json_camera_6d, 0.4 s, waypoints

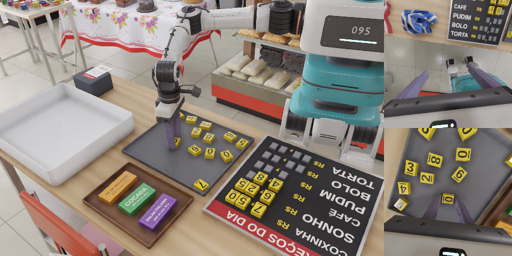R -59 40 1097, 5 79 62, -31 60 -74, 44. L 594 -152 829, 4 79 61, -93 -19 31, 128. Base. Camera 1573, -5 -79 -61
{"right": {"position": [-0.059, 0.040, 1.097], "rotation": [0.949, 0.152, -0.276, -0.311, 0.599, -0.738], "gripper": 0.044}, "left": {"position": [0.594, -0.152, 0.829], "rotation": [-0.358, 0.586, -0.727, -0.933, -0.187, 0.308], "gripper": 0.128}, "base": [0.000, 0.000, 0.000]}

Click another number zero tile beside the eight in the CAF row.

{"right": {"position": [-0.059, 0.041, 1.098], "rotation": [0.949, 0.153, -0.276, -0.311, 0.598, -0.739], "gripper": 0.025}, "left": {"position": [0.595, -0.152, 0.829], "rotation": [-0.357, 0.586, -0.727, -0.933, -0.187, 0.308], "gripper": 0.128}, "base": [0.000, 0.000, 0.000]}
